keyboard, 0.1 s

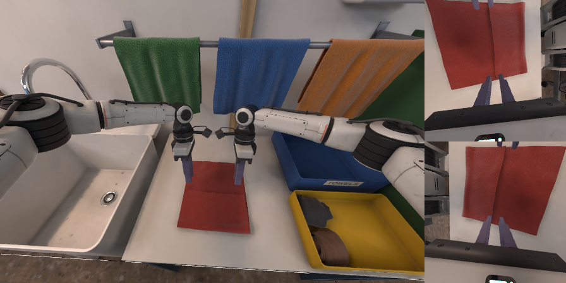R 100 500 290, -4 95 -31, 5 31 95, 22. L -91 500 300, 3 95 -32, -5 -31 -95, 22. Base. Head 0 45. Camera 1357, 0 71 71, 100 0 0

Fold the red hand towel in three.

-
